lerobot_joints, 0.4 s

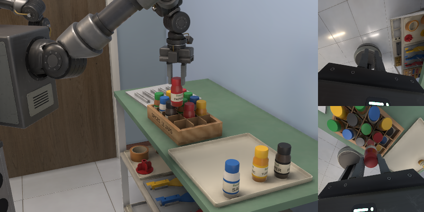R joints -12 131 2 119 -58 28 133, 380 -503 990, 0 0 -100, -2 -100 0, 36. L joints 116 21 -115 102 -70 21 0, 526 168 931, 0 0 -100, 19 -98 0, 16. Torso joints 640. Base. Camera -790 -868 1375, 87 32 -36, 34 -94 -2
{"right_j1.pos": -12.3, "right_j2.pos": 130.9, "right_j3.pos": 2.1, "right_j4.pos": 118.9, "right_j5.pos": -57.8, "right_j6.pos": 28.2, "right_j7.pos": 133.4, "right_grip.pos": 33, "left_j1.pos": 116.4, "left_j2.pos": 20.6, "left_j3.pos": -115.1, "left_j4.pos": 101.8, "left_j5.pos": -69.9, "left_j6.pos": 20.8, "left_j7.pos": 0.4, "left_grip.pos": 15, "t1.pos": 639.9, "forward.pos": 0.0, "left.pos": 0.0, "turn_left.pos": 0.0}

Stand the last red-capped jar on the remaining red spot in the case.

{"right_j1.pos": -19.1, "right_j2.pos": 127.0, "right_j3.pos": 2.2, "right_j4.pos": 120.7, "right_j5.pos": -54.6, "right_j6.pos": 19.8, "right_j7.pos": 135.1, "right_grip.pos": 29, "left_j1.pos": 116.4, "left_j2.pos": 20.7, "left_j3.pos": -115.1, "left_j4.pos": 101.9, "left_j5.pos": -69.9, "left_j6.pos": 20.8, "left_j7.pos": 0.4, "left_grip.pos": 15, "t1.pos": 639.9, "forward.pos": 0.0, "left.pos": 0.0, "turn_left.pos": 0.0}
